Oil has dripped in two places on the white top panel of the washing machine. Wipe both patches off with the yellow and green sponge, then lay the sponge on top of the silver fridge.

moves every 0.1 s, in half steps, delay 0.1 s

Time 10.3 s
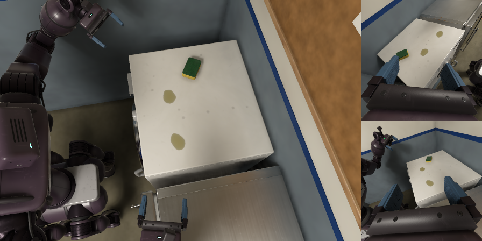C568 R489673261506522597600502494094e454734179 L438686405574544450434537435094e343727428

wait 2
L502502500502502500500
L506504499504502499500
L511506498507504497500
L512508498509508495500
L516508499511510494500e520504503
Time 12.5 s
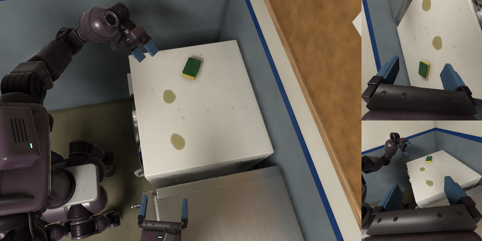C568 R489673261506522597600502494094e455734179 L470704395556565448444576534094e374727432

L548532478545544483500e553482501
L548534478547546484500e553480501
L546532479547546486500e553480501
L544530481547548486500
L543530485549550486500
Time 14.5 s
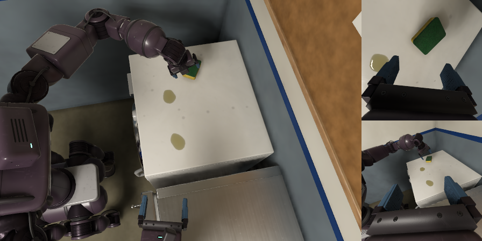C568 R489673261506522597600502494094e455734179 L507726397528593524592467523094e419695430

L513494533534532514500e515470496
L513492533532530516500e513472496
L509490532530526515500e511474496
L507484532528524515500e509474497
L505488529526520515500e507478497
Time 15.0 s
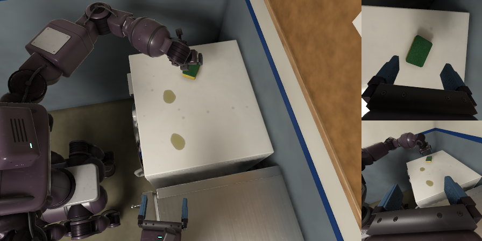C568 R488673261506522597600502494094e454734179 L510724406525586544597479487094e422687429

L508490526522518514500e507480497
L504488523520516512500e505482497
L501490520516512511500e502486498
L503492517515510509500e502488498
L504494513511508508500e502490498
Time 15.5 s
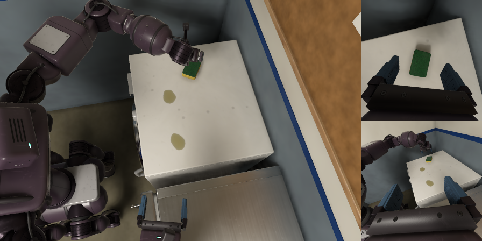C568 R488673261506522597600502494094e454734179 L511721413522580556595494470094e424682428

L502492511507506505500
L499494508506504503500
hold
hold
L502500500
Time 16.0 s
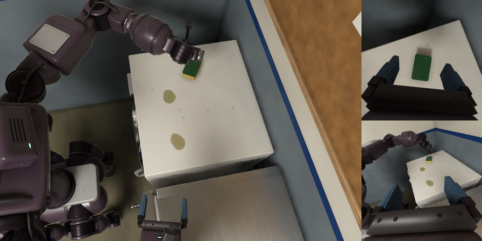C568 R489673261506522597600502494094e454734179 L511720415522577560594500466094e424680428

L500498500500500500500
L500500500
L502506500
L504520501
L508540499500502500495
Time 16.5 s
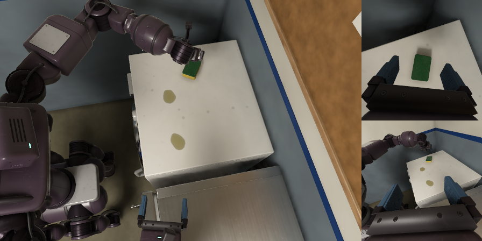C568 R488673261506522597600502494094e454734179 L512721415522577560594500466094e424680428

L512562498
L514572498500502500491
L512570502
L508560503500502500500
L504546503
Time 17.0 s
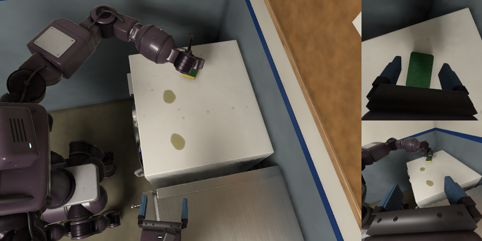C568 R489673261506522597600502494094e454734179 L515737415523577559593500464085e427688426

L500536500500500500497
L500528500
L500522502
L500512500
hold
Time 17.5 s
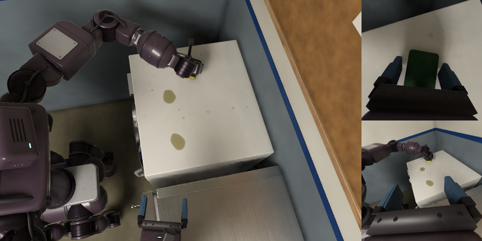C568 R489673261506522597600502494094e454734179 L515746415523577559593500464082e427692425

hold
L500500500500500500463
L500500500
hold
hold
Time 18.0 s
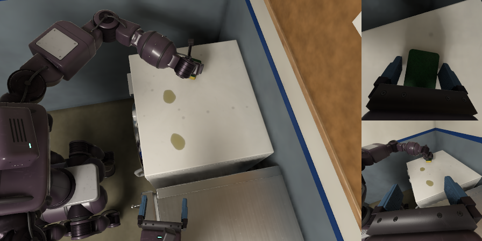C568 R489673261506522597600502494094e454734179 L515746415523577559593500464082e427693425

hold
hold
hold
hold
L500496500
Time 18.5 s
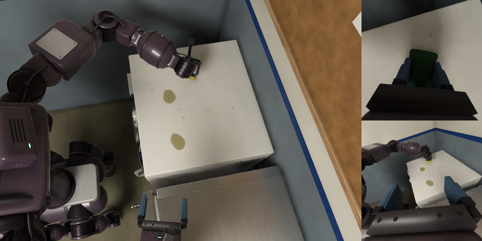C568 R488673261506522597600502494094e454734179 L515745415523577559593500464046e427692425

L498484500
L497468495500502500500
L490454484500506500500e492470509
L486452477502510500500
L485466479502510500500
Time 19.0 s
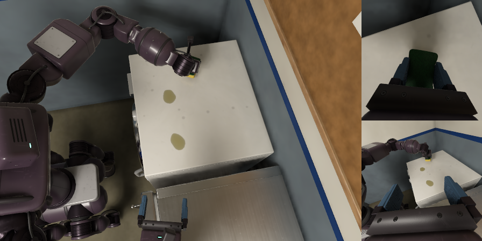C568 R488673261506522597600502494094e454734179 L513738413525577559592500461055e426689426

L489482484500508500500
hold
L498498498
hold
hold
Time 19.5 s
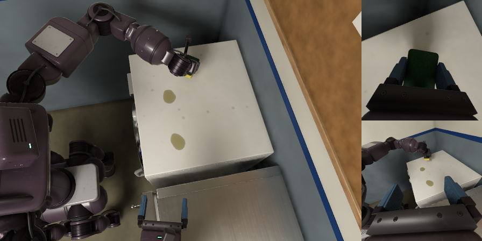C568 R489673261506522597600502494094e454734179 L511734410528577558590500457064e424686427

L500500500
L497500495500502500500
L488502488500508500500
L475504478500514500500
L462508463500522500500
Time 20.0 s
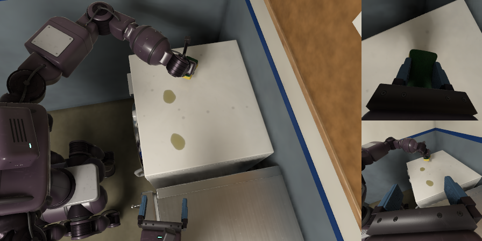C568 R489673261506522597600502494094e454734179 L510735408530577557589500454046e424686428

L451510453500530500500
L444510448500534500500
L440512445500536500500
L443516444500534502500
L446524448500528502500
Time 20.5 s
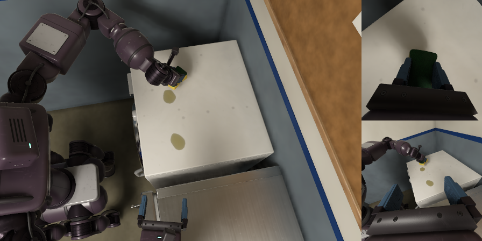C568 R488673261506522597600502494094e454734179 L495737395545577546572500430046e414684433

L454536458500518500500
L465542470500508500500
L481538483
L491528492
hold
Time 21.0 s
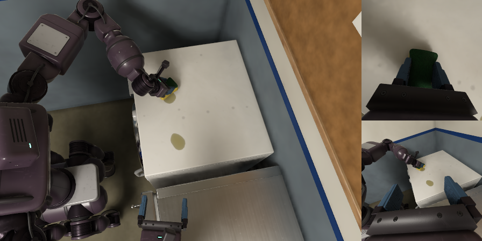C568 R489673261506522597600502494094e454734179 L486746386550577541563500422046e411688434

L498510500
hold
hold
L503506492
L511506484
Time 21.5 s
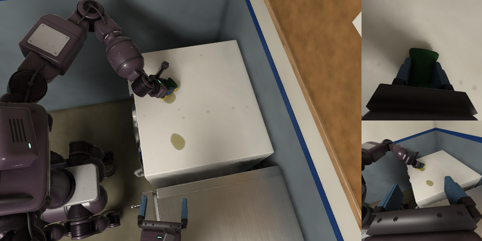C568 R488673261506522597600502494094e454734179 L486746386550576541563500423046e411688434

L521506471e533510483
L529504460
L532504455
L531506459
L526504466
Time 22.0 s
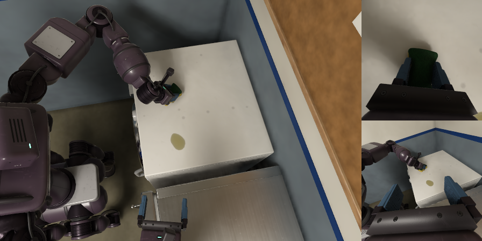C568 R488673261506522597600502494094e454734179 L492747378550577541563500423046e420691430

L516504476
L503504492
L492504509
L480506523
L470506535
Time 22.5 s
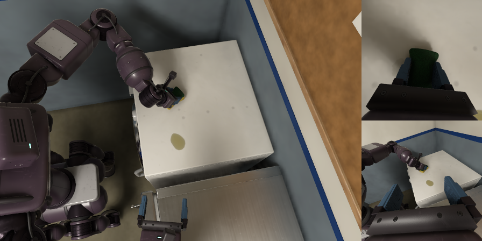C568 R488673261506522597600502494094e454734179 L493746375550577541563500422046e423693427

L464506543
L464504543500500502500
L472506534
L480506523
L495506505
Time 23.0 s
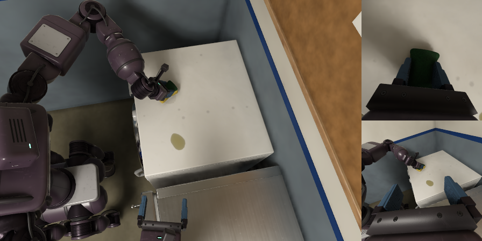C568 R488673261506522597600502494094e454734179 L485747384550577540563499422046e413689433

L506506491
L518506475
L526504464
L534504457
L532506457
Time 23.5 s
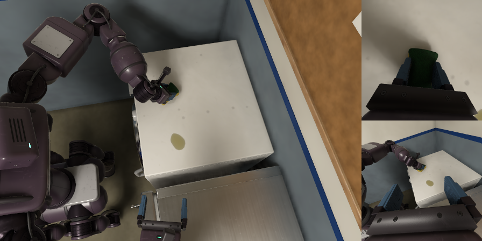C568 R488673261506522597600502494094e454734179 L489746379550577540563500422046e417691431

L526506466
L518502475
L512490476498504500500
L508478467498508500500
L510470453500518500500
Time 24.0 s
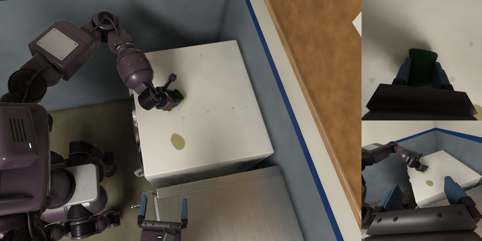C568 R489673261506522597600502494094e454734179 L493745371550577539562500421046e425694426

L512470439500528500500e527484484
L511482433500536500500
L511494433500538500500
L511500437500538500500
L509500437500538500500
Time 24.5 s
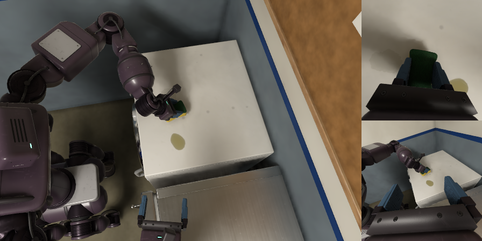C568 R488673261506522597600502494094e455734179 L496740354559577524537500407046e431692422

L509502435500538500500
L509506433498538500500
L509516435498530500500
L508526439500520500500
L507532457500510500500
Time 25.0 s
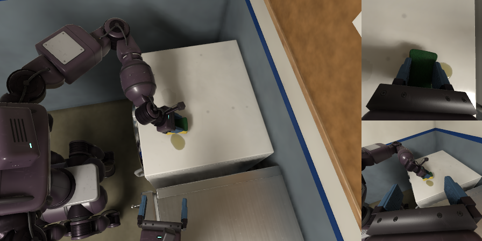C568 R488673261506522597600502494094e455734179 L499742337564577504506500400046e437695417

L504530476
L500520486
L502512478500500502500
L505508460
L505506448
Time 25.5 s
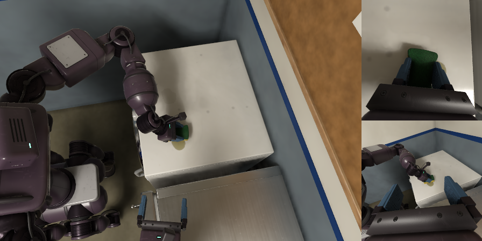C568 R488673261506522597600502494094e454734179 L500746330564577503504500400046e441699411

L504506442
L503506444
L504506454
L503506470
L501506492
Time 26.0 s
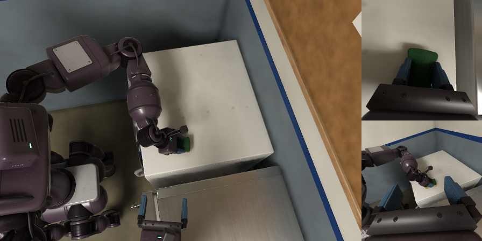C568 R488673261506522597600502494094e454734179 L501746317564577503504500400046e449702401

L502506514
L502506537
L501506553
L502506561
L502504561
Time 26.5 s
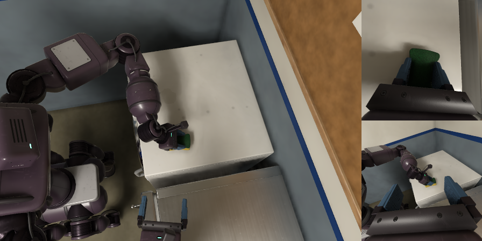C568 R488673261506522597600502494094e454734179 L501747323564577502503500400046e447701404

L502506549
L501506533
L502506511
L504506490
L503506470
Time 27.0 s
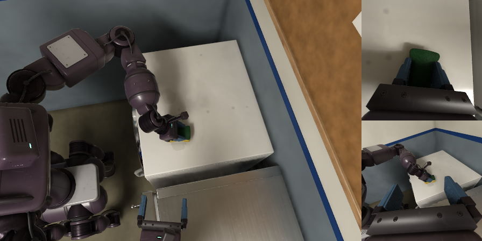C568 R488673261506522597600502494094e454734179 L502746331564577502503499400046e441699411

L504506452
L506506442
L503506444
L503506456
L503502468
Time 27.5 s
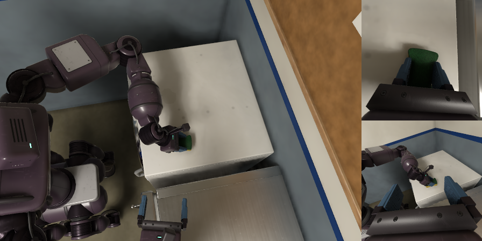C568 R488673261506522597600502494094e455734179 L503746319564577502504500400046e448702402

L506488477
L512470478498502500500
L528454464498508500500
L542444444500518500500
L552452430500526498500
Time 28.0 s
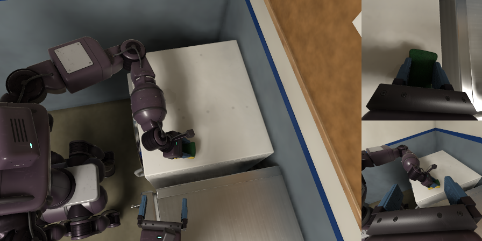C568 R488673261506522597600502494094e455734179 L507739310564577499499500400046e453700396

L555466426498528498500
L543480440498524498500
L529486460500516498500
L514492480500508500500
hold
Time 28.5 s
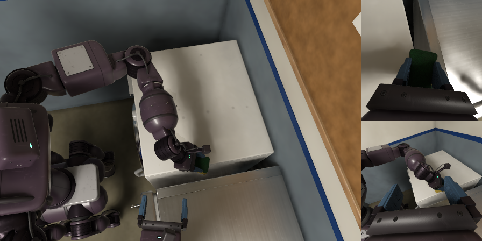C568 R488673261506522597600502494094e455734179 L518732295564576487479500402046e460694384

hold
hold
hold
hold
L500504502
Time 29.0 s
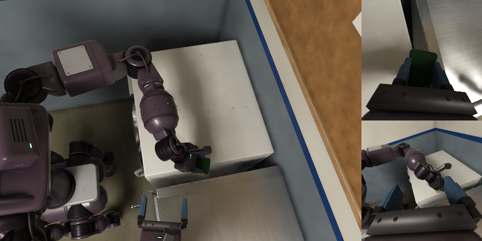C568 R488673261506522597600502494094e454734179 L518732295563576486479500402046e460694384

hold
hold
hold
L510500488500506500500
L521502473500512500500
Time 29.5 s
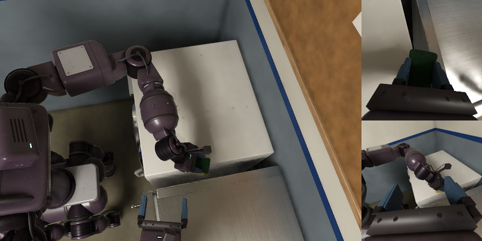C568 R488673261506522597600502494094e455734179 L518732295563576486479500402046e460694384

L534506453500518500500
L543506436500524500500
L551506425500530500500
L556506420500532500500
L558506419500534500500
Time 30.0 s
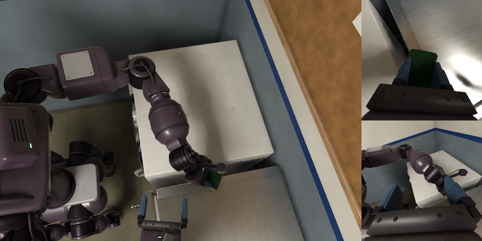C568 R488673261506522597600502494094e455734179 L529734280558577473459500409046e464694373

L556508420500532500500
L550516431500526500500
L542526442500518500500
L534538455
L524544466
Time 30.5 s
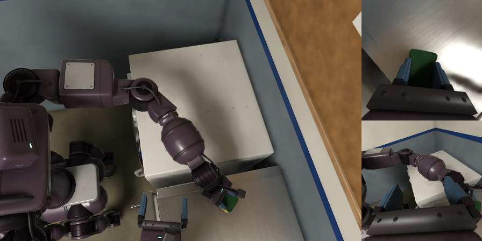C568 R489673261506522597600502494094e455734179 L543739261550577461439500421046e467695351

L514540480500502498500
L507530493
L502516498
hold
hold
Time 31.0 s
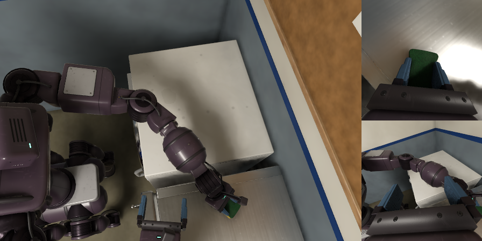C568 R488673261506522597600502494094e454734179 L545746257550577461438500422046e466699342

hold
L500504500500500500534
hold
hold
hold
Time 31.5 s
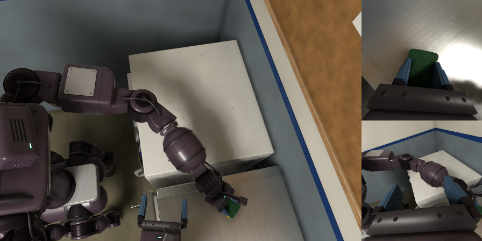C568 R488673261506522597600502494094e454734179 L545746257550577460438500422055e466700342

hold
L500500500
L500496502500500500505
L497484504
L495464507500500502509
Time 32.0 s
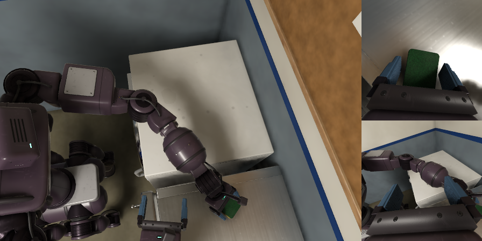C568 R488673261506522597600502494094e455734179 L545746258550577461438500422085e466700342

L493438519
L494422535
L498422559e505454564
L506430574e502456569
L509434579502500502500e499462569
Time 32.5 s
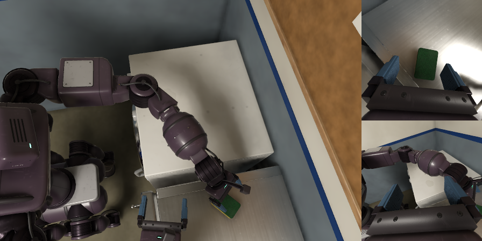C568 R488673261506522597600502494094e454734179 L544729267550577461438500421094e467691352

L508444572
L507456556
L504470537
L501486518
hold
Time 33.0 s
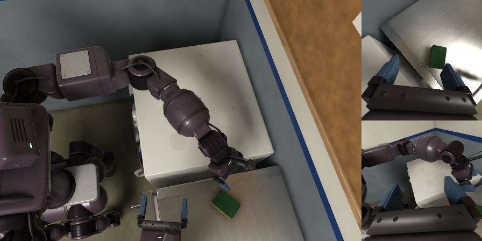C568 R488673261506522597600502494094e455734179 L546716282549578461438500421094e467684366

hold
hold
hold
hold
L500500498
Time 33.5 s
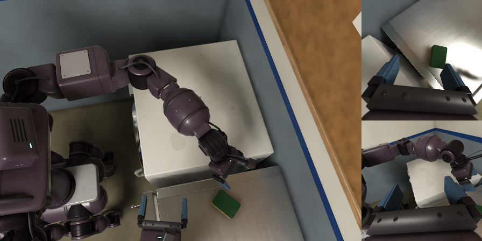C568 R488673261506522597600502494094e455734179 L546717283549578461438500421094e467684367

hold
L500498498
hold
hold
hold
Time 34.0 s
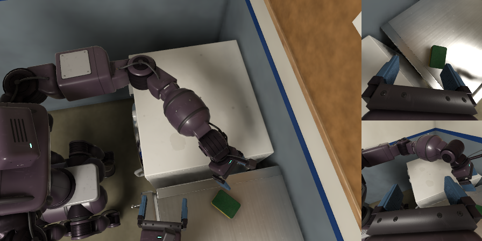C568 R488673261506522597600502494094e455734179 L546716282549578461438500421094e467684367

hold
hold
hold
hold
hold
